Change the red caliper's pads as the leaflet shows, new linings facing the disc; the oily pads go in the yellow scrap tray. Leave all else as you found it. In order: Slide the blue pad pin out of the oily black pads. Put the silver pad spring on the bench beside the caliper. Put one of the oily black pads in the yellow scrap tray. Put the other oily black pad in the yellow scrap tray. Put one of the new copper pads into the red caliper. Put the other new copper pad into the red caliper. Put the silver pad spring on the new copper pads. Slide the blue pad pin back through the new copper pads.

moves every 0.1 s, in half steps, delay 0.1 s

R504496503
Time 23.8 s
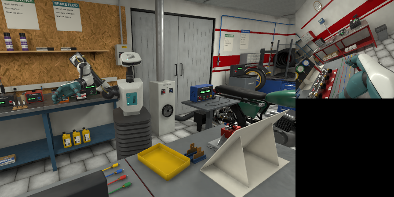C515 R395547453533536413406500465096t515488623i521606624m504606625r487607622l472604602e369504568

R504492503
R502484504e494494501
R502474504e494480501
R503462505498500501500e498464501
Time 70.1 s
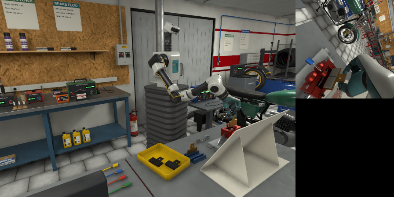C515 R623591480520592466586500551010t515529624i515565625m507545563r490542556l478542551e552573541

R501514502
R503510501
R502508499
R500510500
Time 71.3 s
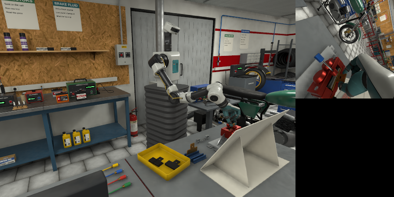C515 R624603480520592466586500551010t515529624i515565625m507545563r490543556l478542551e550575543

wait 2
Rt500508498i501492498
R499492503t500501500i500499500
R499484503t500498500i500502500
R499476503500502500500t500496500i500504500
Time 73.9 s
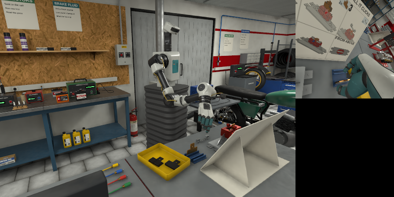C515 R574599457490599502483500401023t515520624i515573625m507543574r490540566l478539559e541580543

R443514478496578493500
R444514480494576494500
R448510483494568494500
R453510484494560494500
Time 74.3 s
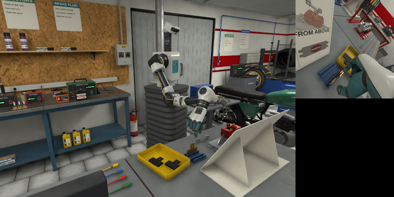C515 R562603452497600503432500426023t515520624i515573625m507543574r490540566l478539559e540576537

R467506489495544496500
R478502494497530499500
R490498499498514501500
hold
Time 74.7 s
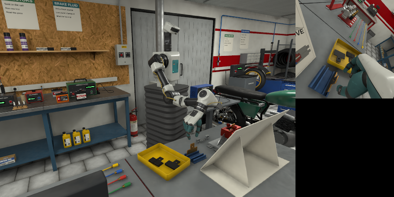C515 R555605449500600500414500450023t515520624i515573625m507543574r490540566l478539559e540572532

hold
R500504504
R499512503
R499524503
R498534501
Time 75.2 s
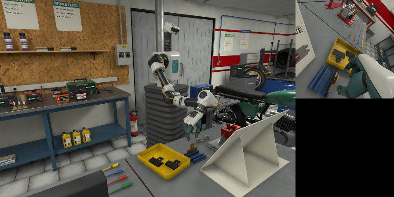C515 R555607449500600500414500450023t515520624i515573625m507543574r490540566l478539559e540572532

R498536501499502498500
R499528503
R499516503
R499508503
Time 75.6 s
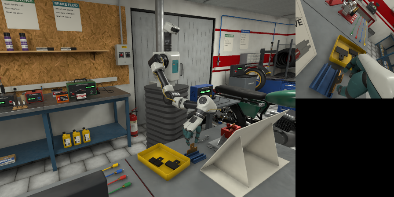C515 R555614449501600500413501450023t515520624i515573625m507543574r490540566l478539559e539573533

hold
hold
hold
R499498503t500512500i500489500
hold
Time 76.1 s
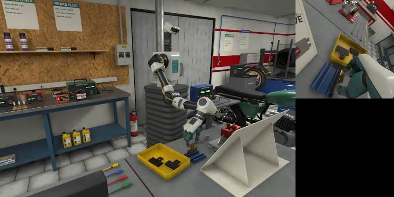C515 R555616449501600500413501450023t515520624i515573625m507543574r490540566l478539559e539573533

Rt500505500i500495500
R501496502t501504499i501496499
Rt502511497i502490497m500500497r500500498l500500498
Rt502516495i503485495r500500497l501500497
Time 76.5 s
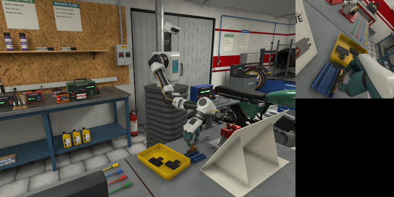C515 R555616449501600500413500450012t515528625i515566625m507543574r490540566l478539559e539573533

R500488504m500500497r500500497
R500476504t501517495i502484495m500500497r500500497l501501498
R500458504498498501500m500500497r500500497l501500498
R502444504500494500500m500500497r500500497l500500498
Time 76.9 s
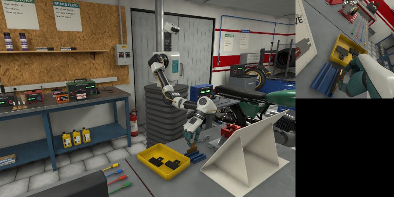C515 R555615449501600500413501450010t515529624i516565625m507543570r490540562l479540556e539573533

R509444509500482500500m500500497r500501497l500500498
R520448512500466500500
R530460518501448502500m500500497r500501498l500501498
R538470520500434500500
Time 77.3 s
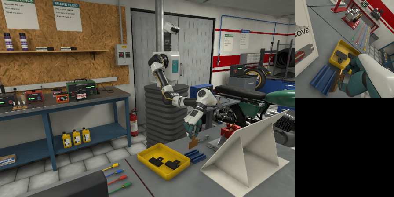C515 R557604450501600500421500439010t515529624i516565625m507543566r490540559l479540554e538574534

R542478523500426500500
R543478525500422500500m500501499r500501499l500501499
R543478525500422500500
R543480525500422500500
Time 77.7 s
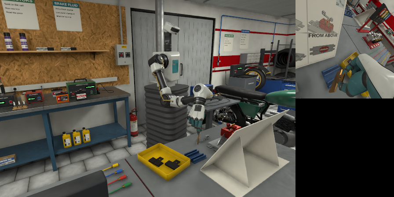C515 R566599454500600500463500407010t515529624i516565625m507544564r490541557l478541552e534580540

R545480524499422498500t502517495m500501499r499501499l500500499
R545480524499420498500
R543480525502422499500
R543478525502422499500
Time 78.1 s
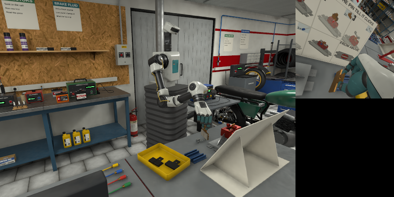C515 R575596459500600500521500402010t515529624i516565625m507545562r490542556l478542551e528582542

R545478524502422499500
R545478524502422499500
R545478524501422497500
R543480525502422499500
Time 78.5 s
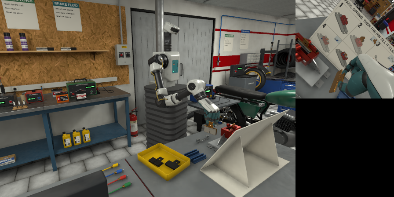C515 R585592464499600500572501430010t515529624i516565625m507545562r490542556l478542551e526580537

R544478526502420499500
R546478525502420499500
R545478524500422500500
R545478524500424500500
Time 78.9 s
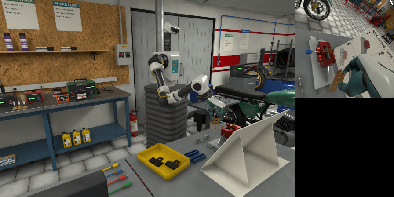C515 R594588468499600500598501482010t515529624i516565625m507545562r490542556l478542551e531573530

R546480527502426499500
R547482529502434499500
R555486534500450500500
R562492539500468500500
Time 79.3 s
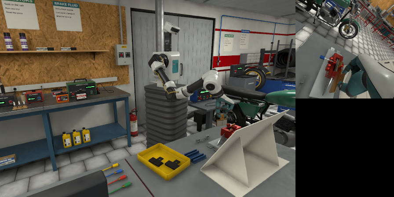C515 R604585474499600500593501536010t515529624i516565625m507545562r490542556l478542551e544563525

R566496542500484500500
R559500538500494500500
R543500529
R529498521
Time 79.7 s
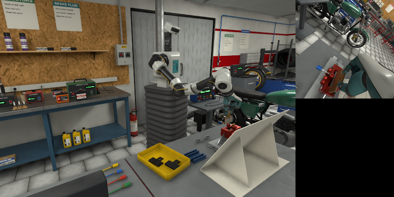C515 R618585481499600500587501550010t515529624i516565625m507545562r490542556l478542551e557558529

R515496510
hold
hold
R500510500500502500500
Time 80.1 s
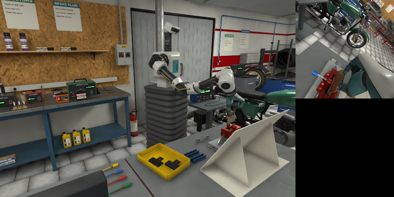C515 R622586484499600500587501550010t515529624i516565625m507545562r490542556l478542551e560558531

R501526497502504499500
R499530498
R498526501
R500520504500500500500
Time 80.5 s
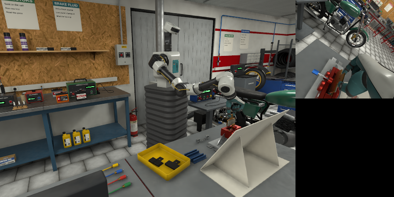C515 R622590483499600501587500548010t515529624i516565625m507545562r490542556l478542551e559558531

R498514505
R499510507
R498508508
R498508505
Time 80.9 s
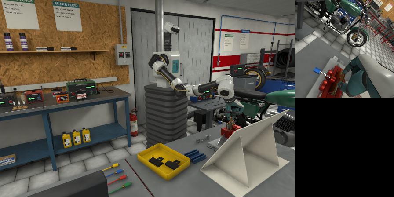C515 R622595483499600502587500548010t515529624i516565625m507545562r490542556l478542551e558560532

R499512503
R499516503
R499520503
R501520502t503517495r500501500
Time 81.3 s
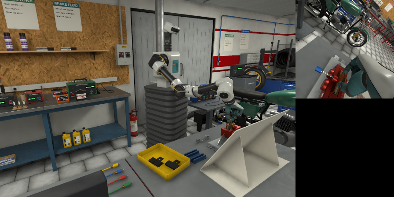C515 R622598483499600502587500549010t515529624i516565625m507545562r490542556l478542551e558561532

R500516504
R500510504
R499506503
R499502503
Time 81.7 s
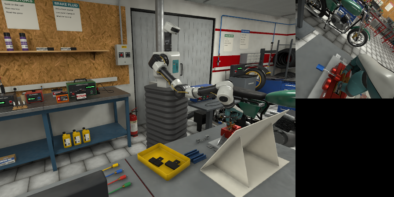C515 R622603483499600502587500549010t516529624i516565625m507545562r490543556l478542551e558561533

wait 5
R499498503
hold
hold
Rt501512497i501488497
R499494503t500504499i500496499
